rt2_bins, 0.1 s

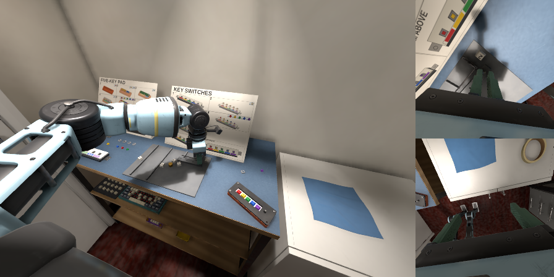R 415 -377 200, 0 0 -100, 0 -100 0, 110. L 586 197 38, 0 0 -100, -90 -45 0, 12. Base. Camera 195 28 470, 76 25 -60, 32 -95 0

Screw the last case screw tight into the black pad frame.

0 128 128 128 128 128 128 0 128 128 126 128 128 129 227 128 128 128
